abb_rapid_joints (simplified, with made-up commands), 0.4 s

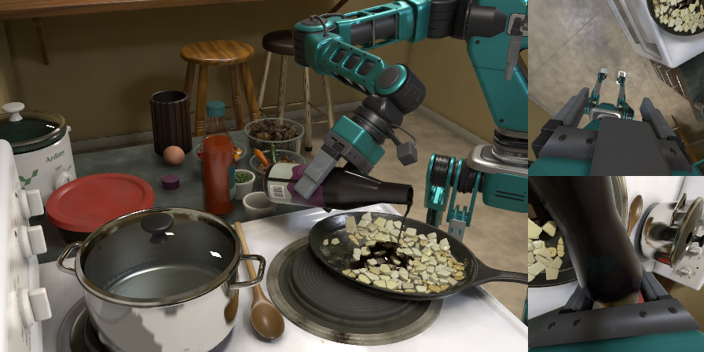R joints 82 43 -84 93 -139 90 -18, 599 -299 103, 52 -44 -73, 72 -23 65, 69. L joints 112 14 -79 99 -66 102 -90, 347 -7 262, 0 0 -100, 0 -100 0, 94. Torso joints 227. Camera 1327 -65 544, -81 -36 -47, -41 91 0
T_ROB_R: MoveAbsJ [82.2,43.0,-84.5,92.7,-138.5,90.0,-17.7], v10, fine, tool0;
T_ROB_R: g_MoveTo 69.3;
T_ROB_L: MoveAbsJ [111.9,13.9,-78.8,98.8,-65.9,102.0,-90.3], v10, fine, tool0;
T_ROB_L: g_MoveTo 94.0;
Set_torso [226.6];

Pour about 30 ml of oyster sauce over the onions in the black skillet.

T_ROB_R: MoveAbsJ [81.3,47.2,-79.8,94.0,-132.8,84.7,-17.2], v50, fine, tool0;
T_ROB_R: g_MoveTo 59.3;
T_ROB_L: MoveAbsJ [111.9,13.9,-78.8,98.9,-65.9,102.0,-90.3], v10, fine, tool0;
